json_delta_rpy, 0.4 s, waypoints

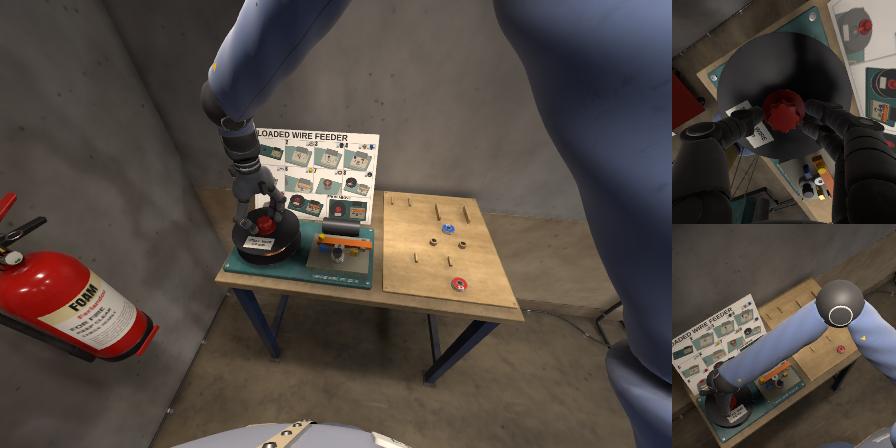R 616 296 110, 0 0 -100, 86 -51 0, 52, tips 0 -38 177, 15 36 179, -15 36 178. Camera 137 12 613, 70 10 -71, 15 -99 0

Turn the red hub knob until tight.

{"arm": {"position": {"x": -0.1, "y": -0.6, "z": 0.9}, "rotation": {"roll": 0.0, "pitch": 0.1, "yaw": 25.8}, "grip": 0.27, "thumb": {"thumb_x": 0.0, "thumb_y": 5.0, "thumb_z": 0.0}, "index": {"index_x": 0.0, "index_y": -6.0, "index_z": 0.0}, "middle": {"middle_x": 0.0, "middle_y": -5.0, "middle_z": 0.0}}}
